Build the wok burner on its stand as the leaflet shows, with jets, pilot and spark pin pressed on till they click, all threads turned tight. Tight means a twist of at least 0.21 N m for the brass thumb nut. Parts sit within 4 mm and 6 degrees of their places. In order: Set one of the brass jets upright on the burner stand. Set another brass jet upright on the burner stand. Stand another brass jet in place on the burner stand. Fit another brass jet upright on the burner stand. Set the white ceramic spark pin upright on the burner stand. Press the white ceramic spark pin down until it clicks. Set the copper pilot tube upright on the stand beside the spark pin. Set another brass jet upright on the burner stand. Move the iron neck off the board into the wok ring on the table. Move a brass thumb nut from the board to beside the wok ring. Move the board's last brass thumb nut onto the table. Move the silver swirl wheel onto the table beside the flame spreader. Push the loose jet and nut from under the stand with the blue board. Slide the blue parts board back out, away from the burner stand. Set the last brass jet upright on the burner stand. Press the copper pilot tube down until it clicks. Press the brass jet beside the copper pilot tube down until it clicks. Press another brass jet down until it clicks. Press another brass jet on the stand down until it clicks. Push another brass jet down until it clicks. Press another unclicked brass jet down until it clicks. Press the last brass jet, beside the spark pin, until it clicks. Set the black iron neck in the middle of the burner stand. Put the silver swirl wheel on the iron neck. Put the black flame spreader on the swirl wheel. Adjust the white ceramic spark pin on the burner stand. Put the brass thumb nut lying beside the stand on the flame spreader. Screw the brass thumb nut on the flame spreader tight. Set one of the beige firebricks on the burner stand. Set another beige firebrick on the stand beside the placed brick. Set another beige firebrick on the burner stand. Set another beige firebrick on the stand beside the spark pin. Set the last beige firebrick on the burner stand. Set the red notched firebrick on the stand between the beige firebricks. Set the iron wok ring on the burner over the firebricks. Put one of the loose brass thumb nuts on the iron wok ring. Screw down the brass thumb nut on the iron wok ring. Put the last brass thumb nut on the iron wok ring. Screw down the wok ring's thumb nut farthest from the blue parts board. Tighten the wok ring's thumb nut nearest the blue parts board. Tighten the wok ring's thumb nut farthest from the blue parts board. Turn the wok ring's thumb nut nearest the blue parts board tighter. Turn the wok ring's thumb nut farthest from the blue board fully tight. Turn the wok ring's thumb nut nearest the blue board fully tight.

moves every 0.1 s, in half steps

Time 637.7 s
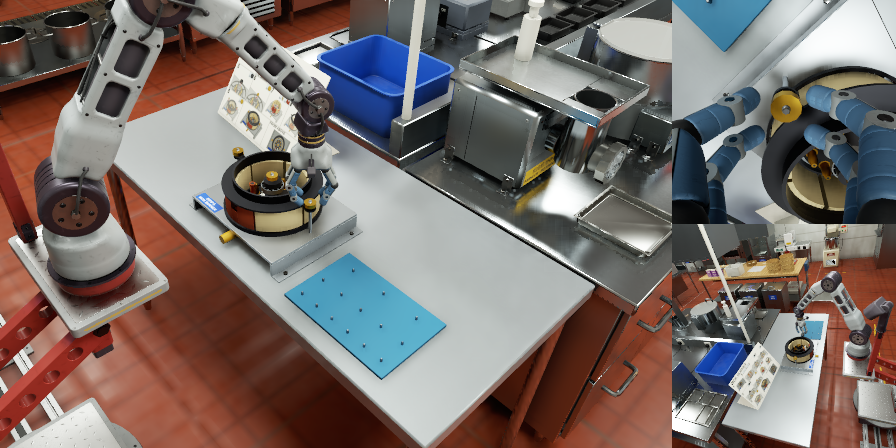C540 R493711526500600500400500494036t518474646i518526646m482525646r482474646e431583497

R498508500500520500500
R498514500500536500500
R498516500500548500500
R498516500500544500500
R498510500500530500500
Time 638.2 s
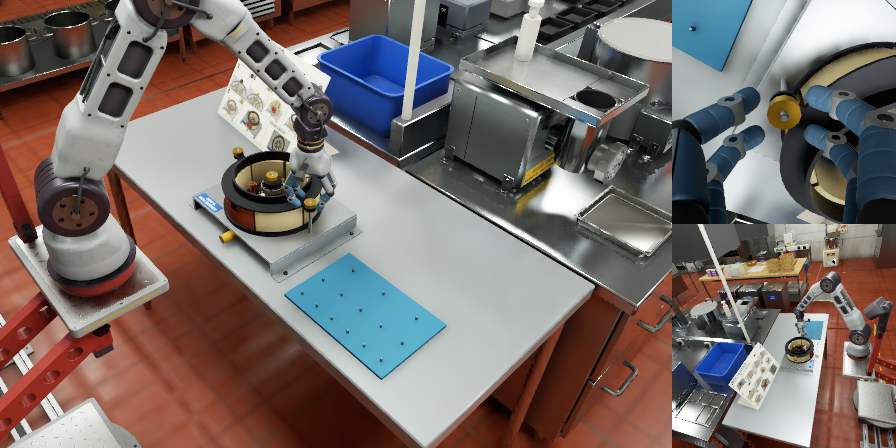C540 R492714526500600500403500525036t518474646i518526646m482525646r482474646e433585498

R500504500500516500500m500501501
hold
Rm500503501
Rm500504501
hold
Rm500505501
hold
Rt500502501i500498501m500498501r500503501
Rt500504500i500496500m500496500r500504500
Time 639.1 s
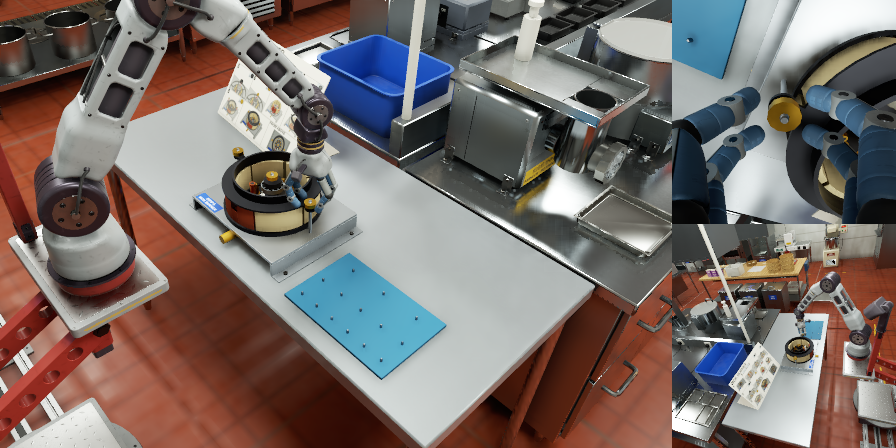C540 R492715526500600500405500532035t518474646i518525646m482523646r482475647e433585498

Rt500504500i500496500r500505500
Rt500505500i500495500m500495500r500506500
Rt500504500i500495500m500496500r500505500
Rt500504500i500495500m500496500r500505500
Rt500505500i500495500m500495500r500505500
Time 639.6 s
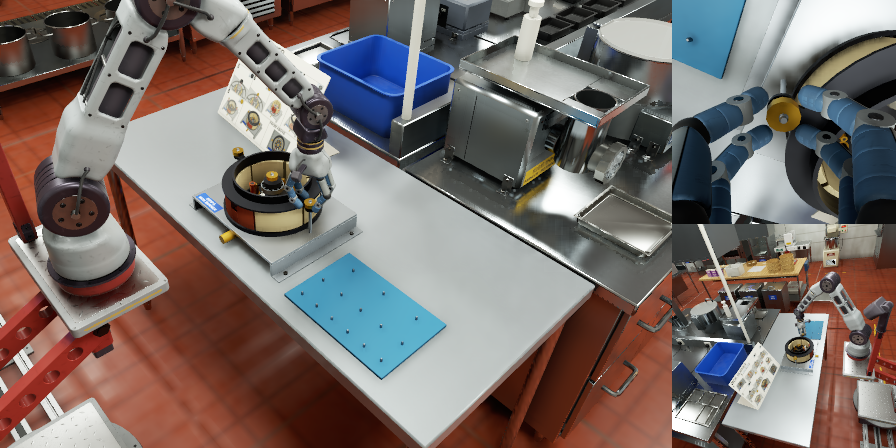C540 R492715526500600500405500532022t518481646i518519646m482517646r482482647e433585498

Ri500495500r500505500
Rt500504500i500495500m500495500r500505500
Rt500504500i500495500m500495500r500505500
Rt500504500i500495500m500495500r500505500
Rt500504500i500495500m500495500r500506500
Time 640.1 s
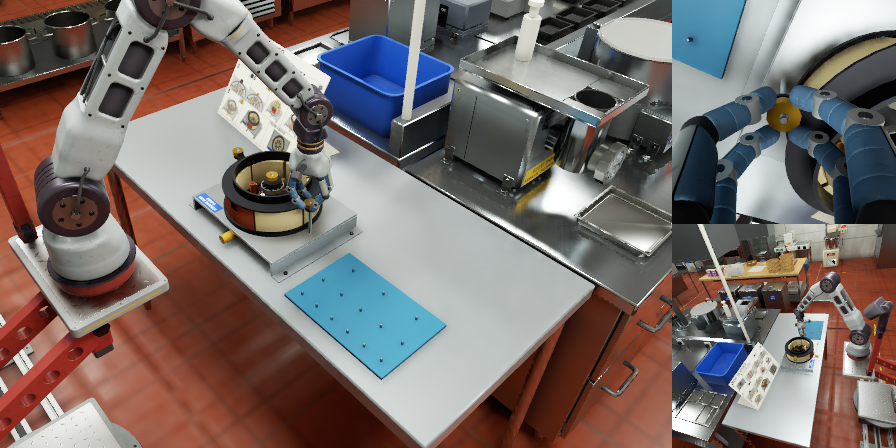C540 R492715526500600500405500532009t518488646i518512647m482511647r482489647e433585498

Rt500504500i500495500m500495500r500506500
Rt500505500i500494500m500494500r500506499
Rt500505500i500494499
Rt500505500
Rt500506498i500490496m500490496r500511496
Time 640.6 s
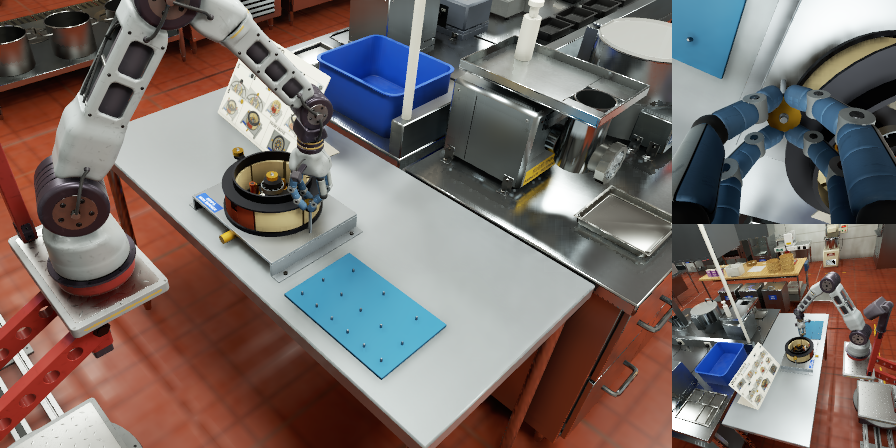C540 R492715526500600500405500532000t519492648i518508648m482508648r482492648e433585498

R500502500t500514493i500478489m500477488r500523489
Rt500522487i500468480m500467479r500533480
Rt500523487i500467479m500466478r500533479
Rt499520488m500469480
Rm500471480
hold
Rm500470480
Rm500471480
Rm500470480
Rm500471480
Rm500470480
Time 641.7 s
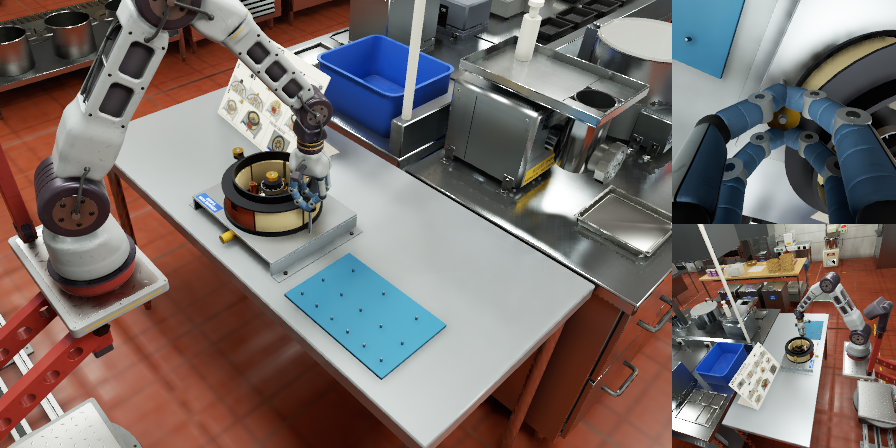C540 R492715526500600500405500532000t521497645i518505646m482502646r482497646e433585499

R502498498500516500500
R500498498500542500500
R500498498500562500500
R500498498500570500500
R500498498498572500500
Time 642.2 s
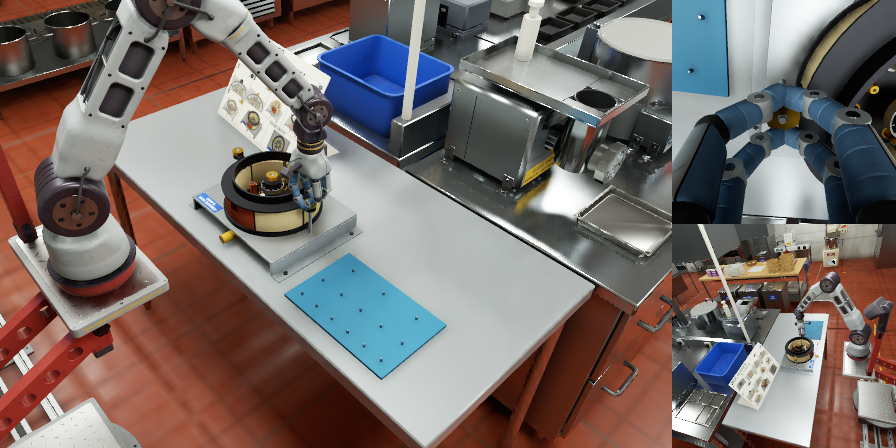C540 R492715526500600500424500565000t521497645i518505647m482503646r482498646e433585498

R500498498498572500500
R500498498500570500500
R500498496500570500500
R500498496500572500500
R498498498500572500500
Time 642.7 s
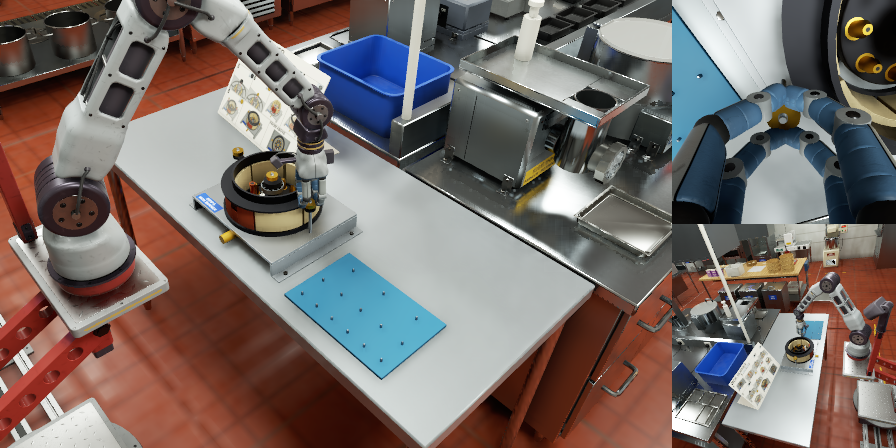C540 R493715526500600500478500598000t521496645i518505647m482503646r482498646e433585499

R498498498500572500500
R498498498500572502500
R498498498500556502500
R498498498500528500500
hold
